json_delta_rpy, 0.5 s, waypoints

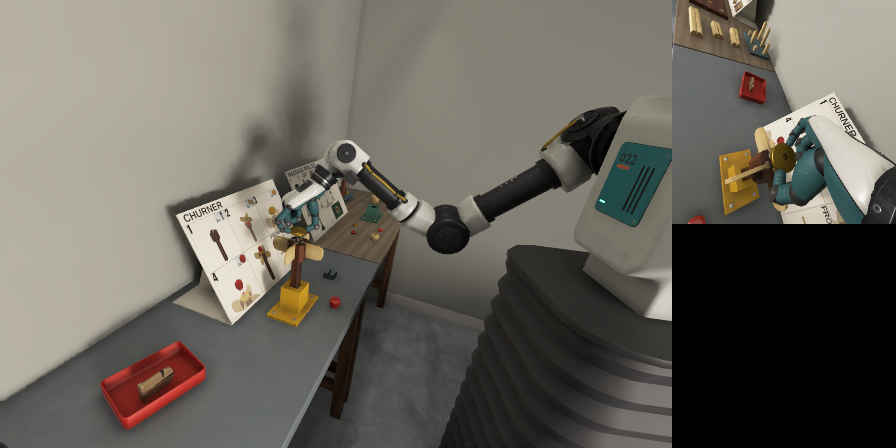R 594 -239 228, 1 2 -100, 86 51 2, 24, tips 16 20 107, 17 73 107, 6 45 63, -10 42 56, -22 42 51. Base. Camera 475 472 563, 3 -92 -38, -99 -8 11

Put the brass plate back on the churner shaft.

{"arm": {"position": {"x": -1.4, "y": -0.5, "z": -9.3}, "grip": 0.09, "thumb": {"thumb_x": 0.9, "thumb_y": 10.5, "thumb_z": -3.2}, "index": {"index_x": 1.5, "index_y": -10.2, "index_z": -3.3}, "middle": {"middle_x": 0.0, "middle_y": 0.0, "middle_z": -0.1}, "ring": {"ring_x": -0.5, "ring_y": -0.5, "ring_z": 0.5}, "little": {"little_x": 0.7, "little_y": -0.9, "little_z": 0.7}}, "base": {"forward": -0.1, "left": -0.1, "turn_left": 0.0}}
